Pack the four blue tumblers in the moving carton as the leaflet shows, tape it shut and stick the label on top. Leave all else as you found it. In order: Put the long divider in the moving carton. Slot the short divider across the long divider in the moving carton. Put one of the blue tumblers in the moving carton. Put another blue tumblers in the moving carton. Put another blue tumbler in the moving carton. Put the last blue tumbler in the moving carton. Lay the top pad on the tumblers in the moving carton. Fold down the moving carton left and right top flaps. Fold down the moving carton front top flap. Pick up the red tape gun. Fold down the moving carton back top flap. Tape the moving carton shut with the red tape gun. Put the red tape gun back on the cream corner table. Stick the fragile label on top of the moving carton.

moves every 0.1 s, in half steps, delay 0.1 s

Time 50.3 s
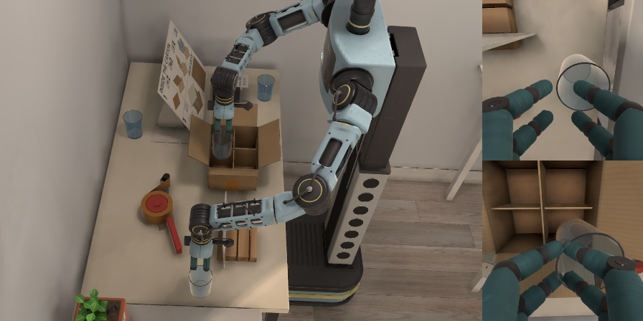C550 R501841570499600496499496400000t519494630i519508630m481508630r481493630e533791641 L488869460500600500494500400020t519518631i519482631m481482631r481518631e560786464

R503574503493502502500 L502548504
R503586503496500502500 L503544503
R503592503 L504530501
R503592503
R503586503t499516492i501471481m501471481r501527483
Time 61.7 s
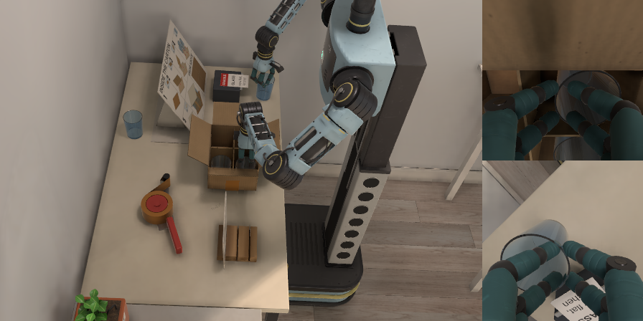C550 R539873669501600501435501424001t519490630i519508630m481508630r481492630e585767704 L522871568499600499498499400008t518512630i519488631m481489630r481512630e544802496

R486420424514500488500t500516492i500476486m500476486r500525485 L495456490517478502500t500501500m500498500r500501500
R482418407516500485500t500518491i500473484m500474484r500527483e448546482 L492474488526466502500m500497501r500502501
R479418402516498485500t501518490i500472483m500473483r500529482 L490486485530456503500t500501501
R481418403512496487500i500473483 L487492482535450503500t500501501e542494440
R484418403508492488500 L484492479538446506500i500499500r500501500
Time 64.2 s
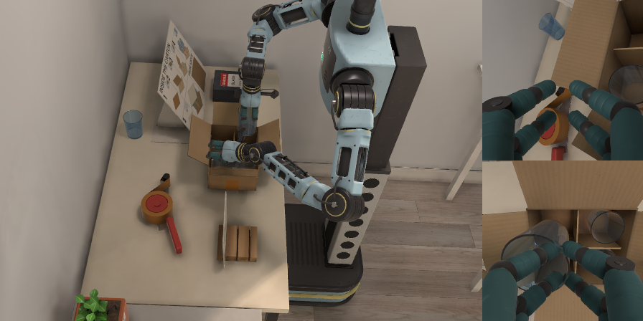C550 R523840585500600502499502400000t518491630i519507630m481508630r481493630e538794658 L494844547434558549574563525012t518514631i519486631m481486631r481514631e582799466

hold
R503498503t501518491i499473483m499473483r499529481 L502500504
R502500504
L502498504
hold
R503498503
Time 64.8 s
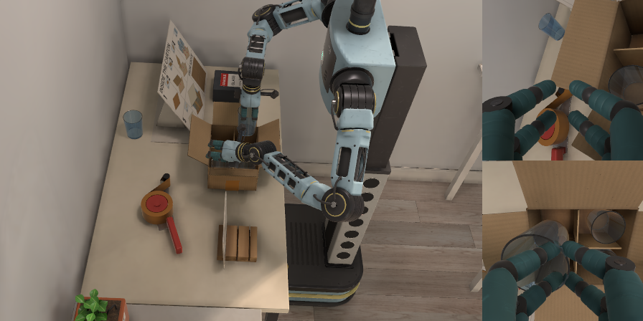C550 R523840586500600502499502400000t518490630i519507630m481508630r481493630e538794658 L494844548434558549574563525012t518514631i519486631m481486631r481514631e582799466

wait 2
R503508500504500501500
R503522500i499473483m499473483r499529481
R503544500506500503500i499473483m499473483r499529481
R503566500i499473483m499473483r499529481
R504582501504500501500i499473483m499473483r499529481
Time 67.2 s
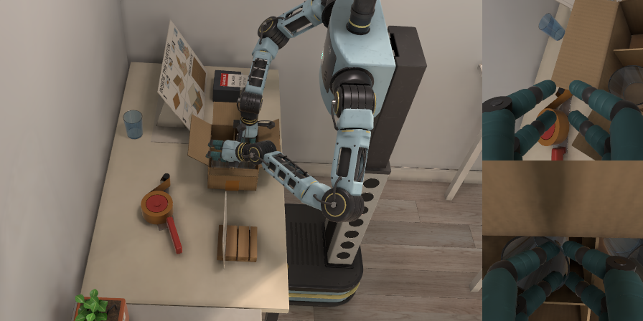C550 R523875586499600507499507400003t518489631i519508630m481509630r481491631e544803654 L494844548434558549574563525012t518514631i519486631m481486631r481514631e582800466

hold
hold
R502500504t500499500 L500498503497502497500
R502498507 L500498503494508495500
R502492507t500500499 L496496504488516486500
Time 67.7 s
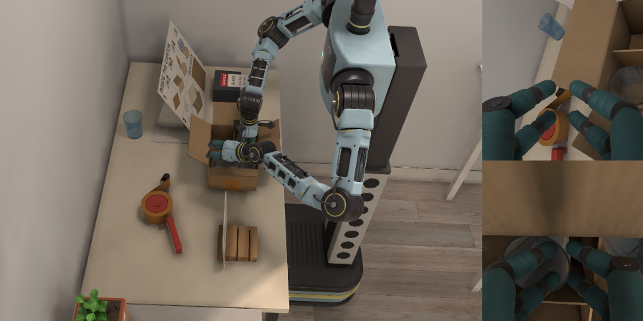C550 R523875586499600507499507400008t518487631i519511630m481512630r481490631e544803654 L494844548435559549575562524012t518514631i519486631m481486631r481514631e581799466

R502480507t500501500 L490494505482524478500
R500458508 L484488499476532473500
R499436510t500501500 L478480491473536467500
R488426527499494499500i500501500m500501500r500497500 L471468478472540460500
R472428551499488499500t500499500i500502500 L462456467470542456500
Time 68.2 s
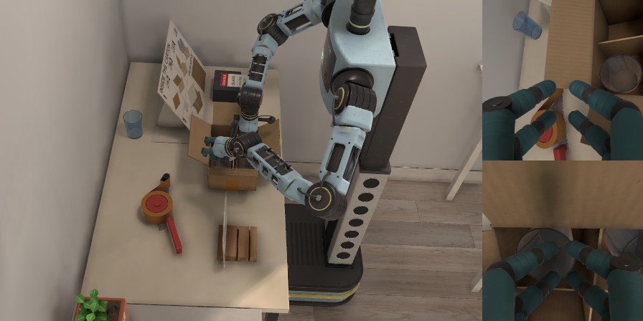C550 R522867588499600506499506400007t518488630i519511630m481511630r481490631e543800658 L491842547458577549587549498012t518514631i519486631m481486631r481514631e564791465

R458434578499482499500i500503501m500502501 L460448460471544452500
R448438594499478499500t500498501m500502501r500498501 L463448463473544450500
R446440603499476499500 L472452469474542451500
R446442605499476499500r500499500 L481456477474540454500
R446444608499478499500i500501500m500501500 L488466483479532464500
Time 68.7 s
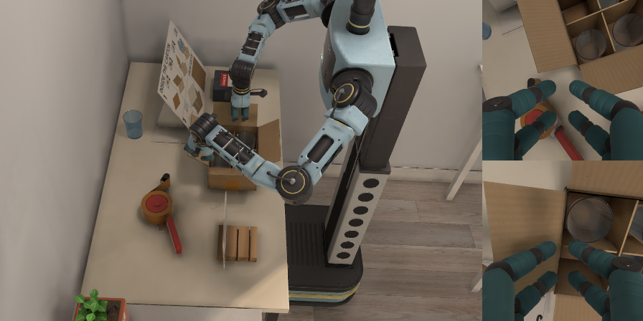C550 R512853606499600504514504401011t518486631i519513631m481513631r481486631e545789675 L483833538503593537592512462012t518514631i519486631m481486631r481514631e543786477

R448446610500478500500 L494476489483524474500
R452448611500478500500
R455448611500478500500 L501494499495506493500
R453448612499480499500e529450548
R453450612499480499500e526452540
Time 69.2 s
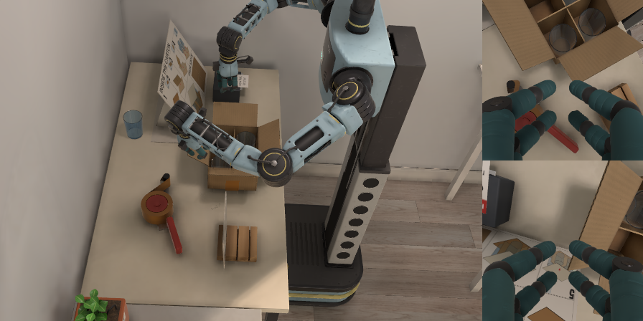C550 R502842628499600503529503404012t518486631i519514631m481514631r481486631e550780686 L482829536522594527586494449012t518514631i519486631m481486631r481514631e536783483

R449448611499480499500
R448448610500480500500 L501500499
R445448607500478500500
R443446605500478500500
R442446604500478500500
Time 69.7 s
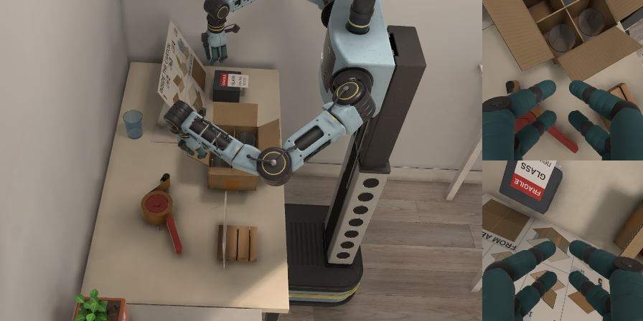C550 R489829656500600501546501411012t518486631i519514631m481514631r481486631e556770694 L482829536523594526586494449012t518514631i519486631m481486631r481514631e536783483

R440444600500478500500
R441448596500480500500
R444450587500482500500
R456460568501484501500
R469472548501488501500
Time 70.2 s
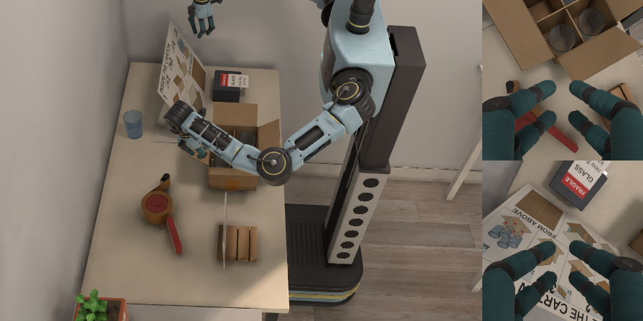C550 R476818678500600499559499419012t518486631i519514631m481514631r481486631e551766692 L482829536523594526586494449012t518514631i519486631m481486631r481514631e536783483

R483484525
hold
R500496500
hold
hold
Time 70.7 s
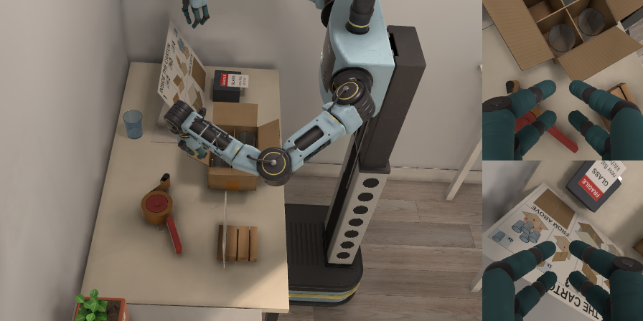C550 R473815683500600499562500422012t518486631i519514631m481514631r481486631e549765690 L482829536523594526586494449012t518514631i519486631m481486631r481514631e536783483

hold
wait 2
R504498496 L503498497
hold
hold
L503500497
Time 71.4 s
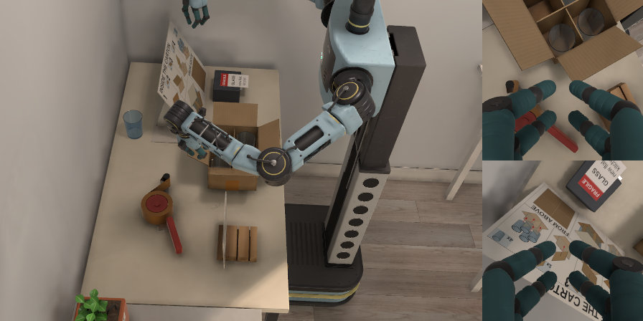C550 R473815682500600500562500422012t518486631i519514631m481514631r481486631e549765691 L482829536523594526586494449012t518514631i519486631m481486631r481514631e536783483

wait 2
B500500502
B502498510
B504495523
B507492538
B509489551
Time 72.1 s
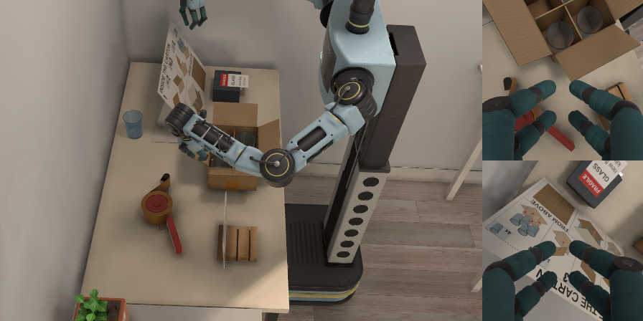C550 R467815677500600500566500425012t518486631i519514631m481514631r481486631e541765688 L483829531521594527588494453012t518514631i519486631m481486631r481514631e541783481

B511487561
B512486568
B513486572
B513486572
B512486569
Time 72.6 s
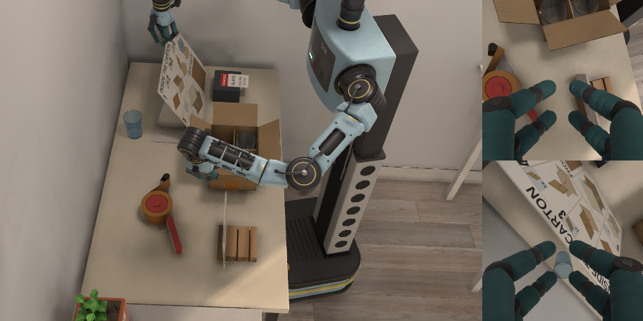C550 R443815651500600500581500441012t518486631i519514631m481514631r481486631e514765679 L490829512515594531596494473012t518514631i519486631m481486631r481514631e556783475

B511487564
L504498501 B510489555
B508491543
B505494530
B503497516
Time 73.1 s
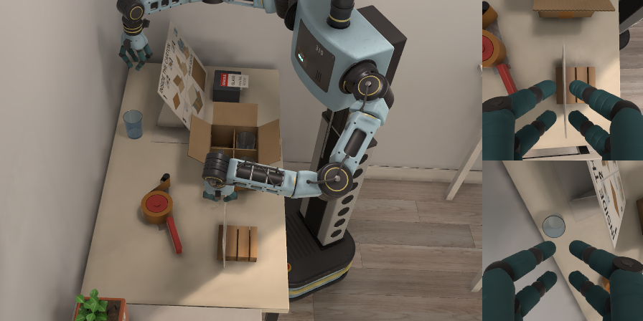C550 R424815619500600500592500460012t518486631i519514631m481514631r481486631e488765662 L502829494508594534600494495012t518514631i519486631m481486631r481514631e574783473

hold
hold
hold
hold
hold
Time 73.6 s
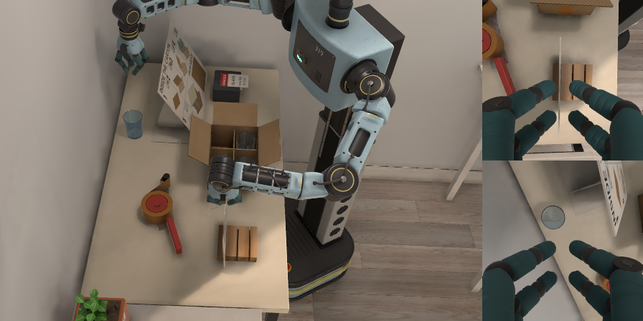C550 R423815614500600500593500463012t518486631i519514631m481514631r481486631e485765659 L504829492507594534600494498012t518514631i519486631m481486631r481514631e577783473

R503500500 L503502500
R503510500e498512496 L503510500e496512502
R504526501e498530496 L503528500e496528502
R504544501e497546494 L503544500e496544502
R503550500e497552494 L503550500e496552502
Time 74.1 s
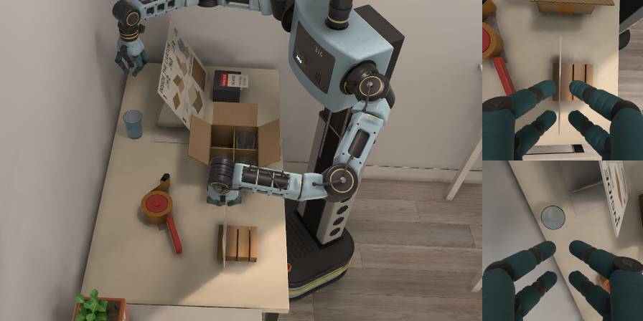C550 R423818614500600500593500463012t518486631i519514631m481514631r481486631e485769659 L504832492507594534600494498012t518514631i519486631m481486631r481514631e577787473

R501548499e497550494 L503546500e496550502
R503532500e497538494 L503532500e496536502
hold
hold
L504500501
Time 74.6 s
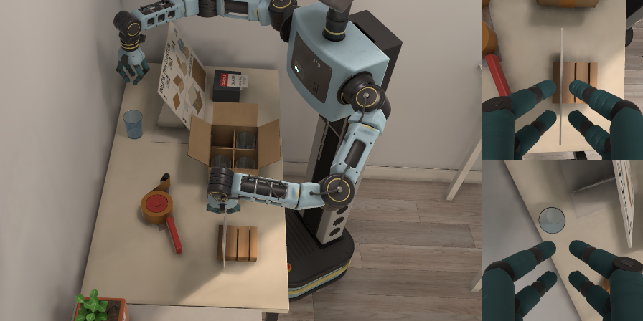C550 R423826614500600500593500463012t518486631i519514631m481514631r481486631e485776659 L503840492507594534600494498012t518514631i519486631m481486631r481514631e577794473

hold
hold
hold
R503508500t500496500i500504500m500504500r500496500
R503520500
R503544500
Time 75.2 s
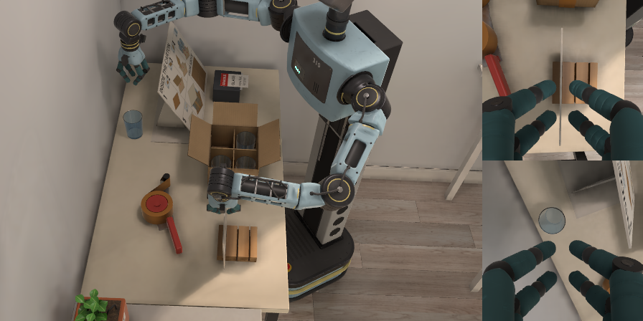C550 R423826614500600500593500463013t518485631i519515631m481515631r481485631e485776659 L503840492507594534600494498012t518514631i519486631m481486631r481514631e577794473

R501564501
R501588501
R501602501
R503610500500498500500
R503608497
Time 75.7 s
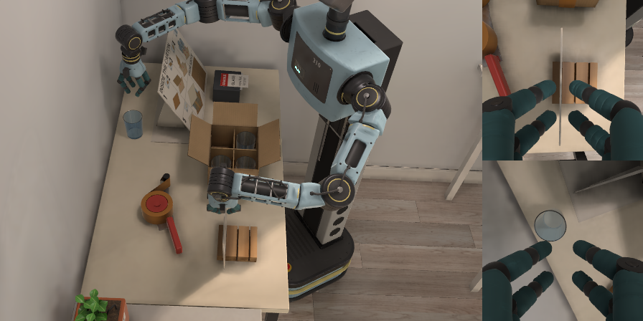C550 R423845614500600500593499463020t518482631i519518631m481518631r481482631e486784657 L504840492507594534600494498012t518514631i519486631m481486631r481514631e577794473

R504600496
R504586493
R503564494
R503540497
R503518500
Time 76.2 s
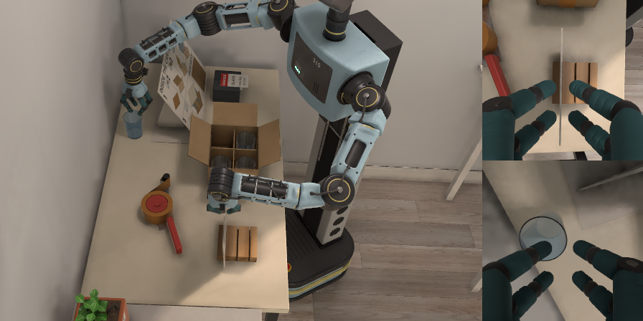C550 R423865613501600500593499464020t518482631i519518631m481518631r481482631e486791651 L504840492507594534600494498012t518514631i519486631m481486631r481514631e577794473

hold
R503500500
hold
hold
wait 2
R504510504
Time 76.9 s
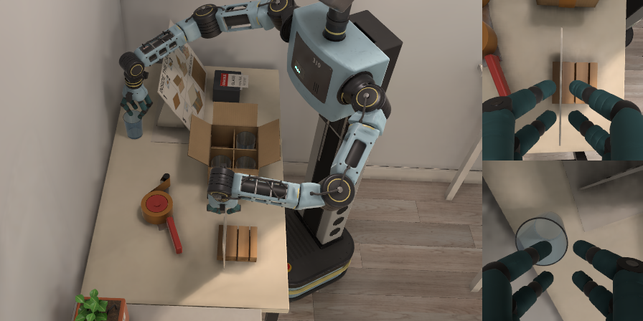C550 R422866613500600500593500464020t518482631i519518631m481518631r481482631e486791651 L504840492507594534600494498012t518514631i519486631m481486631r481514631e577794473

R507522507
R507540507
R506550505
R504550504
R504540501
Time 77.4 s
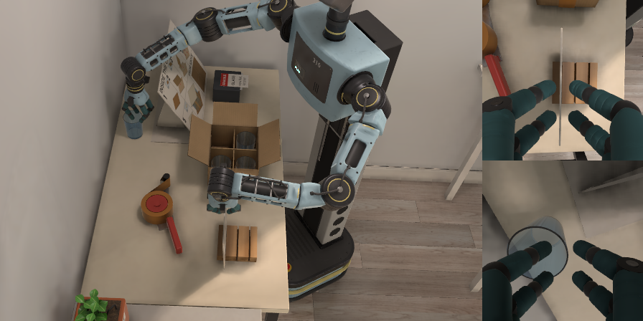C550 R423875614501600500593499464020t518482631i519518631m481518631r481482631e487794648 L504840492507594534600494498012t518514631i519486631m481486631r481514631e577794473

R501522501
hold
hold
hold
Rt500505500i500495500m500495500r500504500
hold
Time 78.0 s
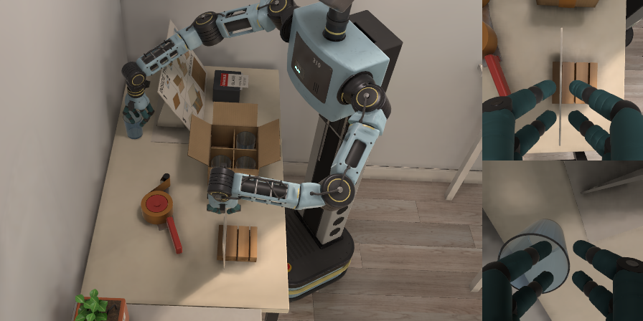C550 R423878615500600500593500464019t518483631i519518631m481517631r481483631e487796647 L504840492507594534600494498012t518514631i519486631m481486631r481514631e577794473

Rt500505500i500495500m500495500r500504500
Rt500505500i500495500m500495500r500504500
Rt500505500i500495500m500495500r500504500
Rt500505500i500495500m500495500r500504500
Rt501500500i500495500m500495500r500504500
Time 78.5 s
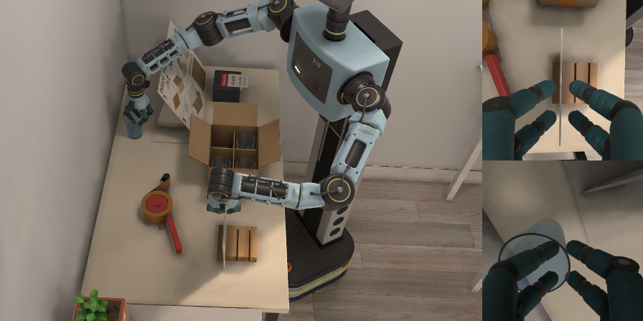C550 R423878614500600500593500464005t518490631i519511631m481511631r481488631e487796647 L504840492507594534600494498012t518514631i519486631m481486631r481514631e577794473

Ri500499500m500499500r500505500
Rt500503499i500497499m500498499r500502499
Rt500512495i500487494m500487494r500513494
Rt500519491i500476486m500476486r500523487
Rt500522488i500469480m500470481r500529482
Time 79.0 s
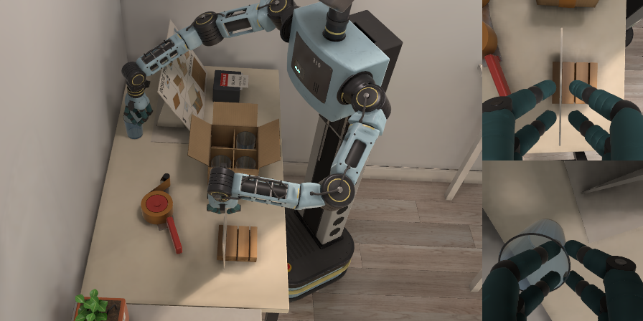C550 R423878615500600500593500464001t518492631i519509631m481508631r481491630e487796647 L504840492507594534600494498012t518514631i519486631m481486631r481514631e577794473

Rt500520489
hold
R503494500
R503486500e497488503
R504470498
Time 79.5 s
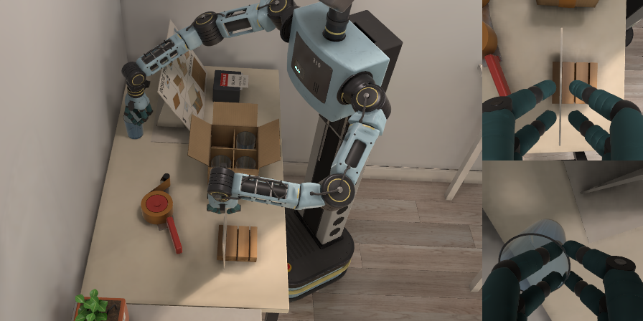C550 R423878614500600500593500464000t518493630i519508631m481507630r481492630e487795647 L504840492507594534600494498012t518514631i519486631m481486631r481514631e577794473

R507444493501504501500
R512418481500508500500
R517398467501516499500
R522388455501522496500
R525386447501526496500
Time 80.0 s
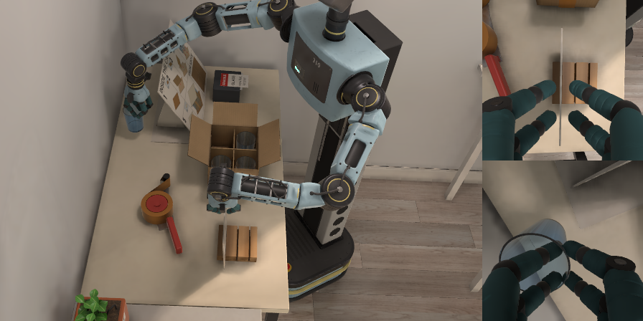C550 R425860609501600500590499456000t518493630i519508631m481507630r481492630e486789653 L504840492507594534600494498012t518514631i519486631m481486631r481514631e577794473

R526384442501526496500
R527384441501528496500
R533384441501528493500
R546390442501530493500e486464479
R560400444503534494500
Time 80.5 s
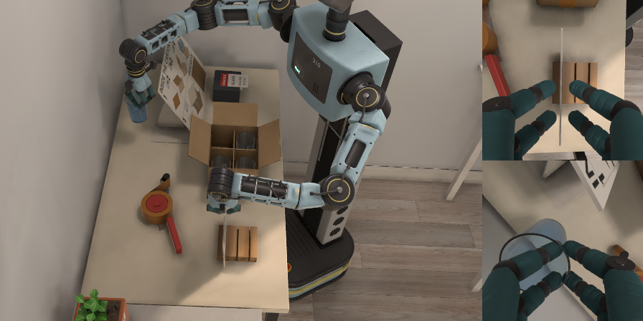C550 R432836596505600501578497438000t518493630i519508631m481507630r481492630e483782651 L503840492507594534600493498012t518514631i519486631m481486631r481514631e577794473

R582418450503536497500
R600438459503538497500
R618464470503536497500
R625484480506536497500
R630502487506534497500
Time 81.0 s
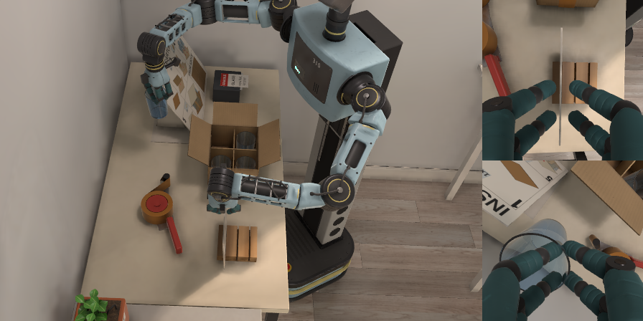C550 R453824587506600501558498418000t518493630i519508631m481507630r481492630e484780655 L504840492507594534600494498012t518514631i519486631m481486631r481514631e577794473

R630510489504534498500
R630520492504534498500
R630528495504538501500
R626538499503544503500
R620546502503548506500
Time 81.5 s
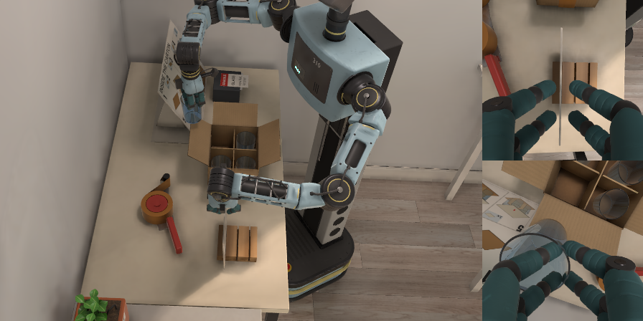C550 R478828585505600503536501407000t518493630i519508631m481507630r481492630e486783659 L504840492507594534600494498012t518514631i519486631m481486631r481514631e577794473

R612550506502550507500e510524507
R599548508500546508500
R575538504500536506500
R551526504500524503500
R526512502500514500500
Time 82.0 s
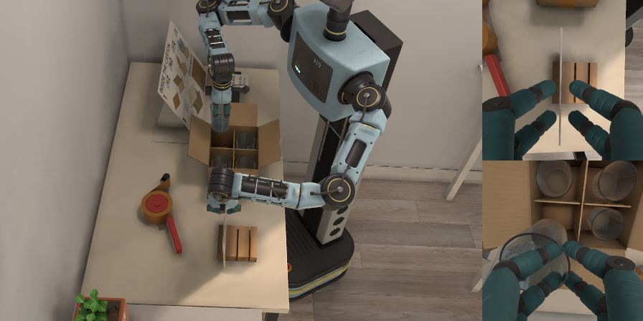C550 R500839586500600503501503400000t518493630i519508631m481507630r481492630e489789660 L504840492507594534600494498012t518514631i519486631m481486631r481514631e577794473

R513504501500506500500
hold
hold
hold
R500508500 L501510501
R499522501 L503526503
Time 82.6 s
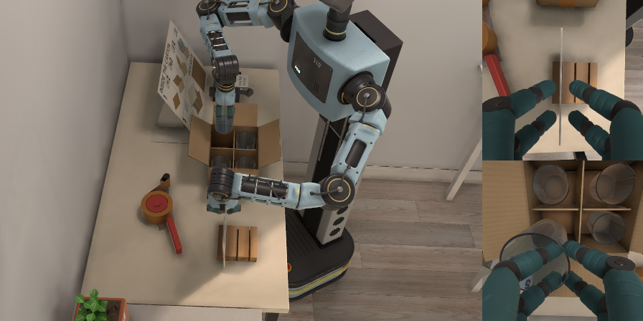C550 R502840586500600503499503400000t518493630i519508631m481507630r481492630e489790660 L504841492507594534600494498012t518514631i519486631m481486631r481514631e577794473

R497546500499500501500 L503554503
R497566500 L506574503500502503500
R500584500 L506580503
R501590501 L506574503
R503594503 L504558501
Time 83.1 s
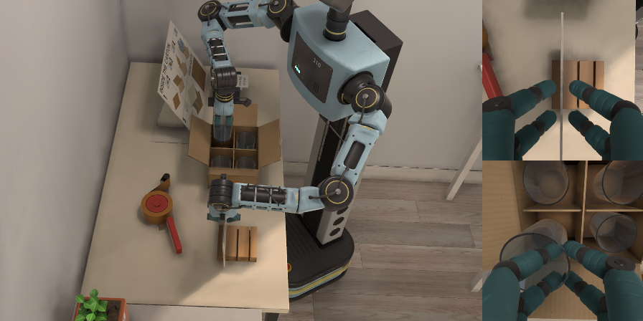C550 R501855586500600503499503400000t518493630i519508631m481507630r481492630e492795660 L504855492506594534600494497012t518514631i519486631m481486631r481514631e577799475

R503592503 L504544501
R503582503 L504524501
R501568501
R503550503
R503532503 L503498500
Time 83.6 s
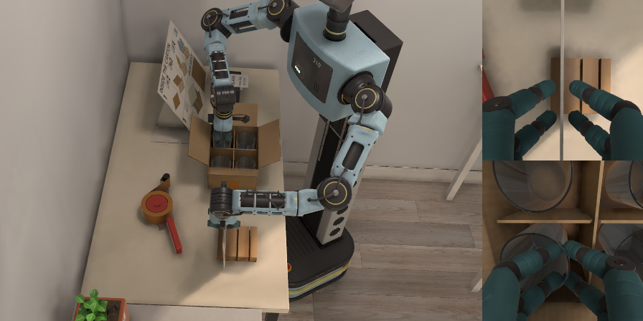C550 R501873586500600503499503400000t518493630i519508631m481507630r481492630e494801659 L504861492506594534600495497012t518514631i519486631m481486631r481514631e577801476

R503516503t501519490i499470480r499527483
hold
R501500501
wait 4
R500498500
hold
hold
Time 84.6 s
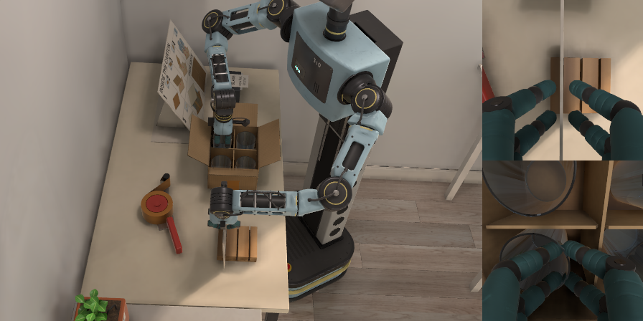C550 R501875586500600502499502400000t518493630i519508631m481507630r481492630e495802659 L504861492506594534600495497012t518514631i519486631m481486631r481514631e578801476

R501498501
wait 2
Rt501510496i499484492m499485493r499515493 Lt500494500i500504501m500505500r500495500
Rt500499500i500499500m500499500r500499500
Rt500498500i500502500m500502500r500498500 Lt500494500i500504500m500505500r500495500
Rt500496500i500504500m500504500r500496500 Lt500494500i500506500m500505500r500495500
Li500506500m500505500r500495500
